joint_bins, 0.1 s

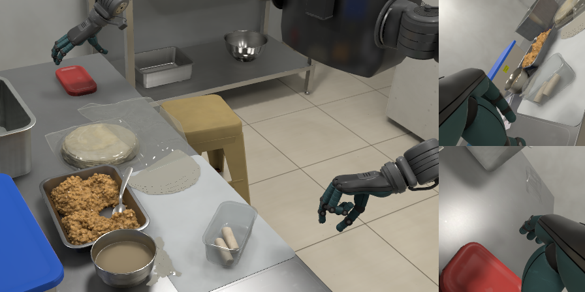R joints 53 108 -82 103 60 -29 27, 381 -688 99, -7 -27 -96, 98 -21 -1, 96, tips 15 -33 109, 21 126 111, 4 126 112, -13 127 109. L joints 85 102 -110 126 113 -13 -62, 441 351 136, 45 -7 -89, -57 74 -35, 13, tips 15 -27 125, 15 -67 126, 6 -44 75, -10 -40 66. Torso joints 299. Camera 1280 856 918, -59 -60 -54, -73 68 5

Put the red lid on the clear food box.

126 121 125 119 125 134 130 255 128 129 129 128 125 130 128 125 130 128 125 130 128 128 128 128 128 128 128 35 128 128 128 128 128 128 128 128 128 128 128 128 128
